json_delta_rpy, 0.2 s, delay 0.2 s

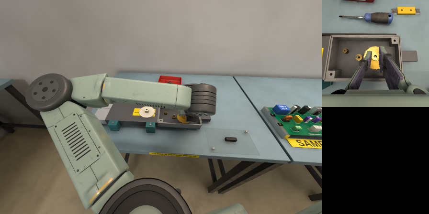R 547 -237 56, 53 -20 -82, -35 -94 0, 18. Base. Head -17 45. Camera 234 -24 458, 68 -21 -71, -29 -96 0

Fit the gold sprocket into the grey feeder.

{"arm": {"position": {"x": -0.1, "y": 0.0, "z": -0.4}, "grip": 0.30}}
